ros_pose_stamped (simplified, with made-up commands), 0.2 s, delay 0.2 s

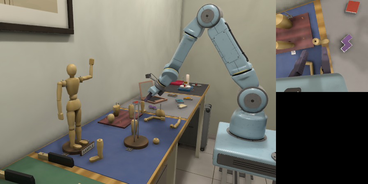R 564 -41 915, 61 0 -79, -1 -100 -1, 39. Base. Camera 159 1008 1223, 40 -88 -24, -91 -42 2
pose: {position: {x: 0.5644, y: -0.0414, z: 0.9154}, orientation: {x: -0.947, y: 0.006, z: -0.322, w: 0.001}}
gripper: {position: 0.0390}
base: {forward: 0.0000, left: 0.0000, turn_left: 0.000}

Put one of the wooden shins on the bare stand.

pose: {position: {x: 0.5740, y: -0.0404, z: 0.9044}, orientation: {x: -0.947, y: 0.002, z: -0.322, w: 0.002}}
base: {forward: 0.0000, left: 0.0002, turn_left: 0.000}
